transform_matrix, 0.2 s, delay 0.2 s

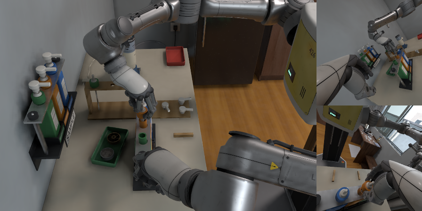R 622 101 1000, -3 1 -100, -79 62 3, 25, tips 15 31 134, 26 72 135, 7 72 135, -11 47 60. L 588 393 1064, 30 -30 -91, -64 64 -42, 30, tips 15 -28 134, 26 -73 135, 7 -74 135, -11 -43 71. Base. Camera 575 807 1638, 0 -75 -66, -100 2 -2
right matrix: -0.619 -0.785 -0.026 0.622 -0.786 0.618 0.014 0.101 0.005 0.029 -1.000 1.000; gripper: 0.025; thumb: 0.015 0.031 0.134; index: 0.026 0.072 0.135; middle: 0.007 0.072 0.135; ring: -0.011 0.047 0.060
left matrix: -0.708 -0.639 0.299 0.588 -0.706 0.642 -0.300 0.393 0.000 -0.424 -0.906 1.064; gripper: 0.030; thumb: 0.015 -0.028 0.134; index: 0.026 -0.073 0.135; middle: 0.007 -0.074 0.135; ring: -0.011 -0.043 0.071
base: 0.000 0.000 0.000

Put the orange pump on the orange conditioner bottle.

right matrix: -0.619 -0.785 -0.023 0.622 -0.785 0.619 0.015 0.101 0.002 0.028 -1.000 0.986; gripper: 0.010; thumb: 0.015 0.051 0.128; index: 0.024 0.061 0.132; middle: 0.006 0.062 0.132
left matrix: -0.708 -0.639 0.299 0.587 -0.706 0.642 -0.300 0.393 0.000 -0.424 -0.906 1.064; thumb: 0.014 -0.027 0.134
